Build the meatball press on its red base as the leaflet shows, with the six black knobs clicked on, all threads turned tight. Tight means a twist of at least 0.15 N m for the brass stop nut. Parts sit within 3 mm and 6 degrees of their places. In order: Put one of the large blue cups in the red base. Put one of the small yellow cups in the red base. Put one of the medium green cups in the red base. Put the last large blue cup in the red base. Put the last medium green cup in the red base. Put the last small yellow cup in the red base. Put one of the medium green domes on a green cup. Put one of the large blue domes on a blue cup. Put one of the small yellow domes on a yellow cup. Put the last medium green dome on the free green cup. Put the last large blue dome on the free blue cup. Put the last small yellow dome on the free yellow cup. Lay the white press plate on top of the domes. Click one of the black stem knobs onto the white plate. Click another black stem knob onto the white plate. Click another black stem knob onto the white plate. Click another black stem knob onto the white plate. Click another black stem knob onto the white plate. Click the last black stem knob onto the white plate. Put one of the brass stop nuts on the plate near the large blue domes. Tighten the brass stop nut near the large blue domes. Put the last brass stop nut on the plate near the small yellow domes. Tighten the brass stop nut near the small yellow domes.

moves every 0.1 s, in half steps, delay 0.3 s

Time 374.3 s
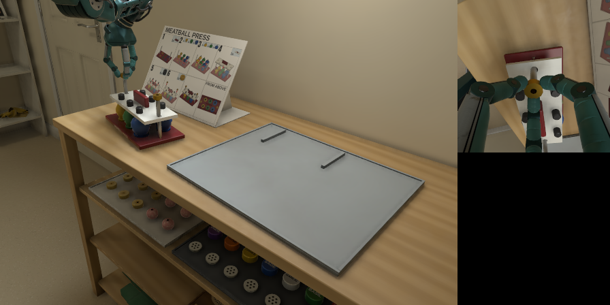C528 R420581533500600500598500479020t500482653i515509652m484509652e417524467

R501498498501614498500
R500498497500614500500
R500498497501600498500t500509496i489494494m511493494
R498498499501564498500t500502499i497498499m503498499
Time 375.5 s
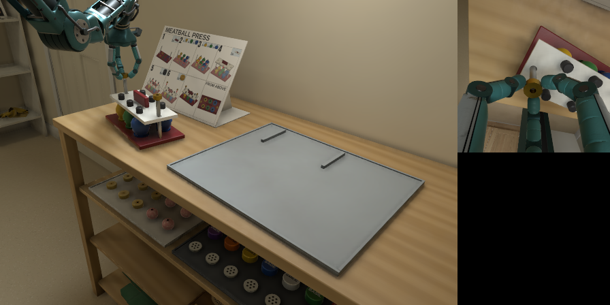C528 R420582533501600500573499432026t500478653i518510652m481511652e413534459

R499496502500400500500t500502500i498499500m502499500
R499498502500432500500t500504501i496498500m504498500
R500498500499466502500i496498500m504498500
Rt500499500i496498500m504498500
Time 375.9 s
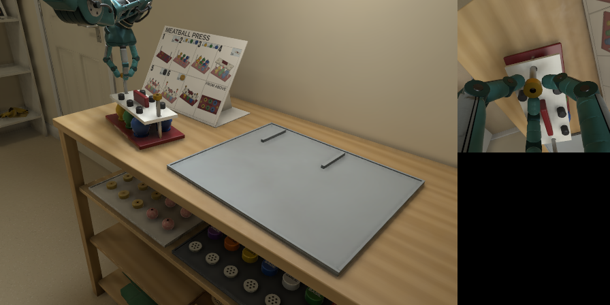C528 R420581533500600500600500504027t500478652i518511652m480511652e418519471

R500500497500498500500t500503499i497498499m503498499
Rt500509496i490494494m509495495
Rt500515494i484491490m515491491
Rt500515493i482489489m516490490
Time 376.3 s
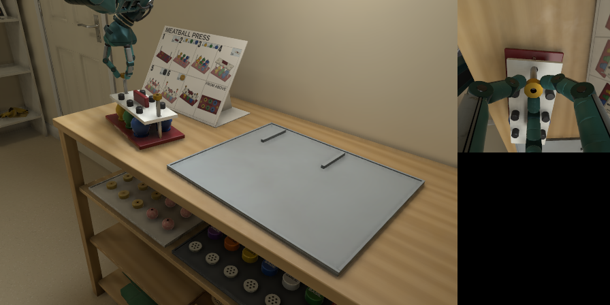C528 R420581533500600500598500519023t500479653i516509653m483510653e418513474

R501498498500506500500t500510496i487492493m511494494
R501498498500518500500t500509496
R503498500500552500500
R503500500500586500500t500511495i486491492m513493493
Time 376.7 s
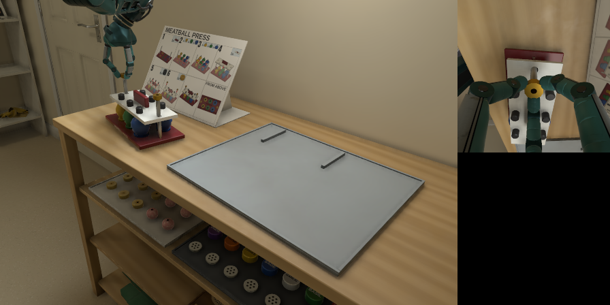C528 R420581533500600500598500518019t500482652i515509652m485509652e418514474

R501500498501604498500t500512494i484491491m515492492
R501498498501610498500t500514494i483490490m516491491
R501500498500612500500
R501500498500614500500
